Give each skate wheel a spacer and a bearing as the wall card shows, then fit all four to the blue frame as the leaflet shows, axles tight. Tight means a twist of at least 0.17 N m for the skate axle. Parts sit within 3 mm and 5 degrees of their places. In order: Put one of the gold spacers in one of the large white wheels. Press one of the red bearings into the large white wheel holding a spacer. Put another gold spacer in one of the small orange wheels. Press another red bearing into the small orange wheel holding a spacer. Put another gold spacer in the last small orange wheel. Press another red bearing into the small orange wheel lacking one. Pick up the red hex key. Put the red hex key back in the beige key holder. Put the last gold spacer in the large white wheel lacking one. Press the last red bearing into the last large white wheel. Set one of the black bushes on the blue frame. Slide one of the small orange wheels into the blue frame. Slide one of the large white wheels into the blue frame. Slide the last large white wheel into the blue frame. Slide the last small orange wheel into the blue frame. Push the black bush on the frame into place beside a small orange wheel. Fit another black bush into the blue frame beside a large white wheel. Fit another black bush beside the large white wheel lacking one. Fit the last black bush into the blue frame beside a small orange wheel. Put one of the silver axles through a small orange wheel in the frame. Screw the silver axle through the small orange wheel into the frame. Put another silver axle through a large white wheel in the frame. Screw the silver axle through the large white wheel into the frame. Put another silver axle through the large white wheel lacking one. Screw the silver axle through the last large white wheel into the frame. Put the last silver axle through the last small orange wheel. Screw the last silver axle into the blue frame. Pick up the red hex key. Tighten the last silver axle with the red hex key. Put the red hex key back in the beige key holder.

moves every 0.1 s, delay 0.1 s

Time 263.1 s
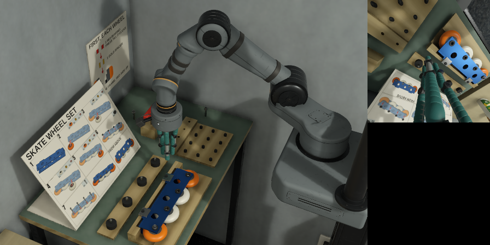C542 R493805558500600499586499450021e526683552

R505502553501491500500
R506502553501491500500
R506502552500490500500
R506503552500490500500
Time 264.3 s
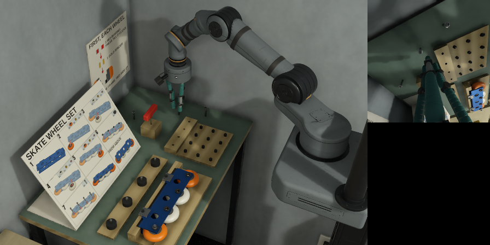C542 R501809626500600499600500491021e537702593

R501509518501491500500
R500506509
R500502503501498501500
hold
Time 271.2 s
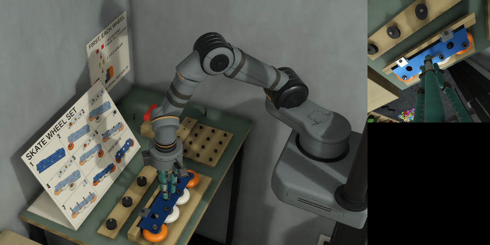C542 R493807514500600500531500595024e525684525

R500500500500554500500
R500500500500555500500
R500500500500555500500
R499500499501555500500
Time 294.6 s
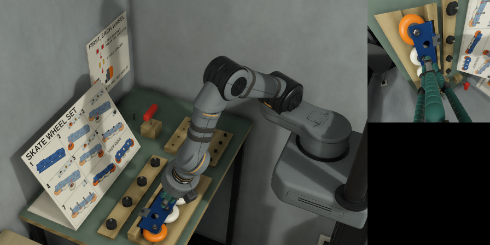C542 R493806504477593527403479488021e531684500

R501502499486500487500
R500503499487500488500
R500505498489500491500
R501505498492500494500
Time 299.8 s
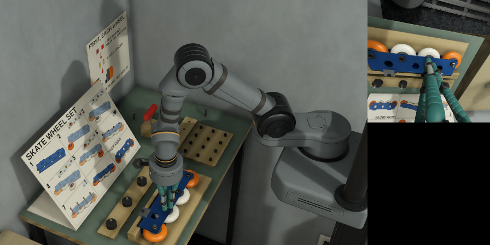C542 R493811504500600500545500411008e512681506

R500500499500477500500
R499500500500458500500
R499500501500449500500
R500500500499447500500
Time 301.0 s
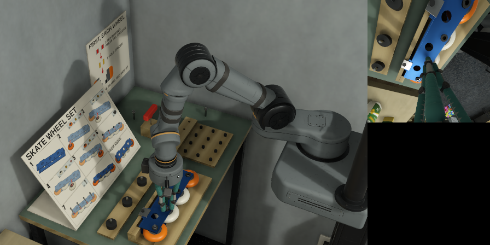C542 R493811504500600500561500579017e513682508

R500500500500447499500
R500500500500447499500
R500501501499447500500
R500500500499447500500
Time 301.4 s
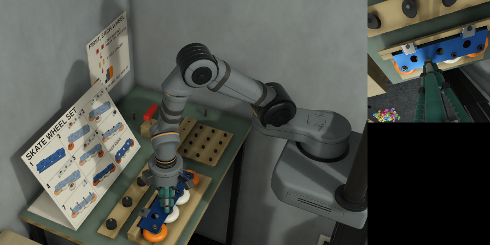C542 R493811503500600501485499599017e514683509

R500500500500446500500
R500500500500446500500
R500500500500447499500
R500500500500447499500
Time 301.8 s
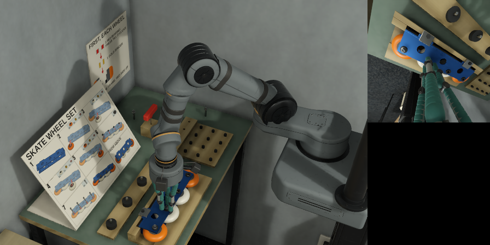C542 R493811504499600500418499558017e515683510

R500500500499447500500
R500500500499447500500
R500500500500447500500
R500500500500447500500
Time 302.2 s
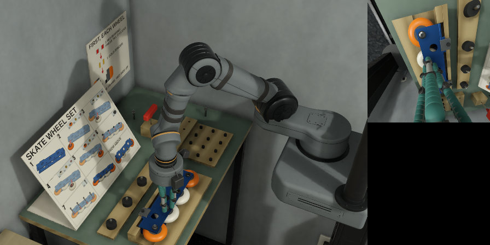C542 R493811504500600500402500482017e516683511

R500500500500447500500
R500500500500447500500
R500500500500447500500
R500500500500450500496
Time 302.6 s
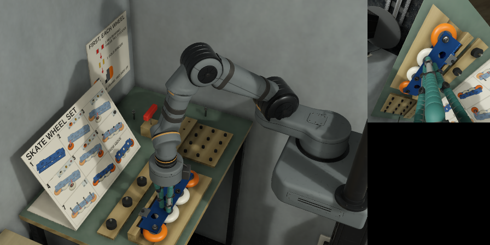C542 R493811503500600500444500417017e517684512

R500500500500467500500
R500500500500489500483
R500500500500518500500
R500500500500542500500
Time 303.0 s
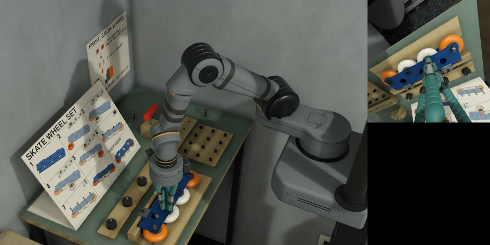C542 R493811504499600500477500403010e517684512

R500500500500553500500
R500500500500554500500
R500500500500554500500
R500500500500553500500
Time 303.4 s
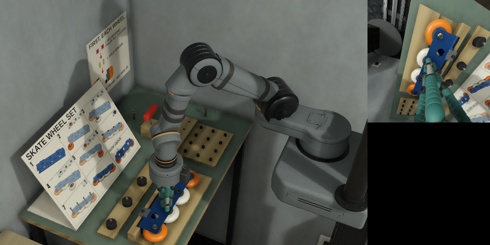C542 R493811504499600500415500447008e516684511

R500500500500553500500
R500500500500554500500
R500500500500554500500
R500500500500553500500
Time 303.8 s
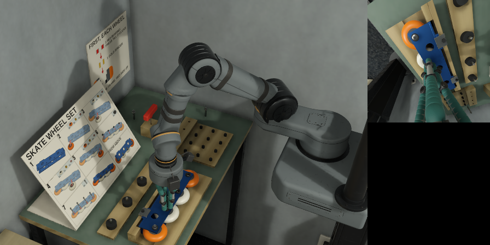C542 R493811504500600500403499524007e516683511

R500500500500553500500
R500500500500554500500
R500500500500554500500
R500500500500553500500
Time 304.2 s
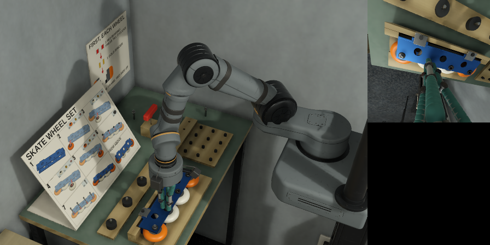C542 R493811504500600500441500581007e515683510

R500500500500553500500
R500500499500554500500
R500500499501554500500
R500500499501554500500
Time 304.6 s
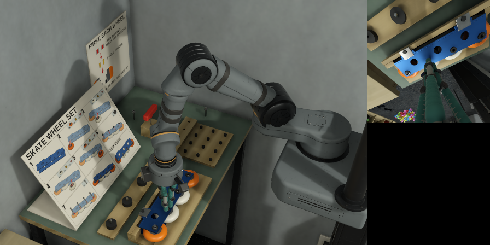C542 R493811504500600500528500596007e513683509

R500500499500553500500
R500500499500553500500
R500500499500553500500
R500500499500554500500
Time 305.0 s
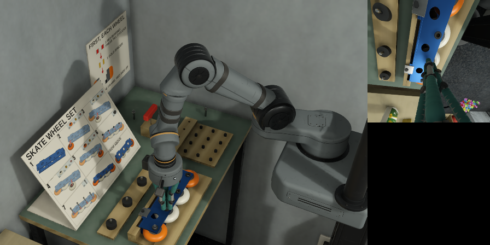C542 R493812504501600500588499547007e512682508

R500500499501553500500
R500500499501553500500
R500500499500553500500
R500500499500553500500
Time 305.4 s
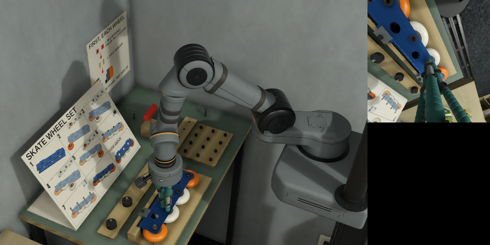C542 R493812504500600500595500468007e512682507

R500500499501553500500
R500500499501550500500
R500500499500531500500
hold
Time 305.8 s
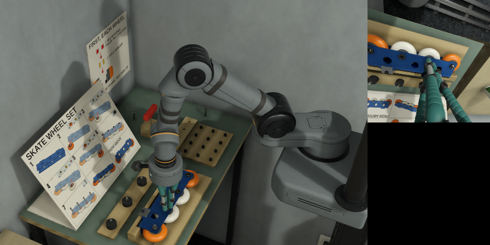C542 R493812504500600500548500412007e511682506

R500500499500501500500
hold
hold
R500500499500499500510
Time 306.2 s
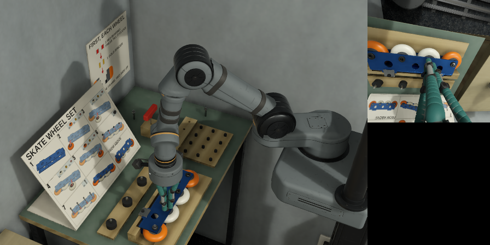C542 R493812504500600500545500411007e511682506

R500500499500495500500
R500500499500477500500
R500501500499458500500
R500501501499448500500
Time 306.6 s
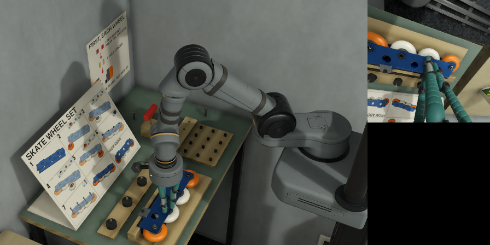C542 R493811503500600500564500423017e511682506

R500500501500447500500
R500499500500447500500
R500500500499446500500
R500500500499446500500
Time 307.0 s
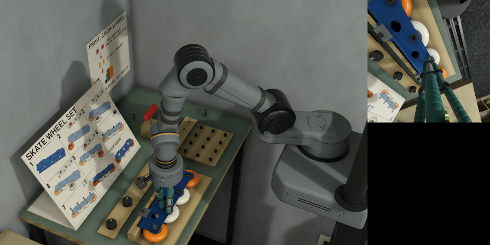C542 R493811503500600500600500492017e512682506

R500500501500447500500
R500500500500447500500
R500500500500447499500
R500500500500447499500e504503505
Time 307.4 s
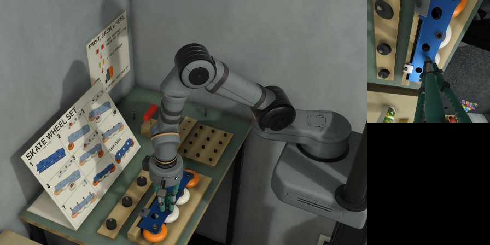C542 R493812503500600501575500566017e512682507

R500500500499447500500
R501500501499447500500
R500500500499446500500
R499500499500447499500
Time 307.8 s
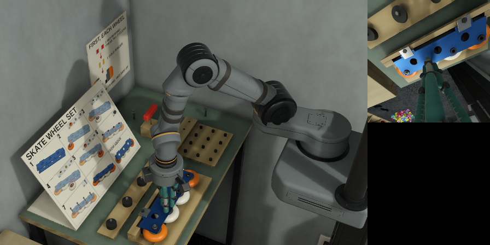C542 R493811504500600500504500600017e514683509

R500500500500447499500
R500500501499447500500
R500500500499447500500
R500500500500446500500
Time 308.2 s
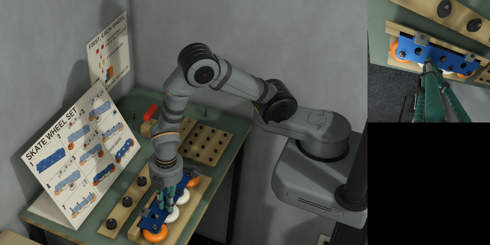C542 R493812504500600500431500573017e515683510

R500500499500446500500
R500500500500447500500
R500500501500447500500
R500500500500446499500
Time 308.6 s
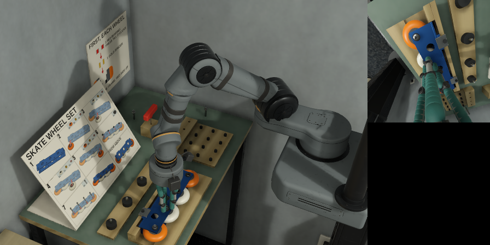C542 R493812503499600500400499501017e516684511

R500500500500447499500
R500501500500447500500
R500501500499447500500
R500500500499447500500
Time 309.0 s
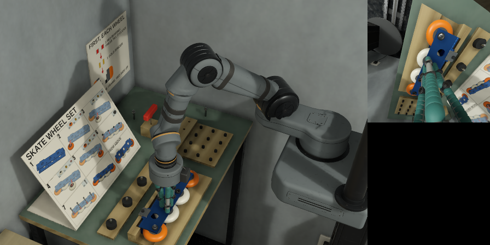C542 R493812504500600500430500429017e517684512

R500499500500450500496
R500500500500467500500
R500500500500489500483
R500500500500518500500
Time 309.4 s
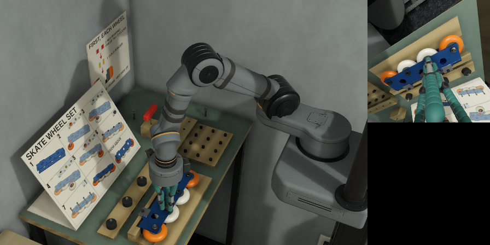C542 R493812503500600500481500402012e517685513

R500500500500542500500
R500500500500552500500
R500500500500554500500
R500500500500554500500
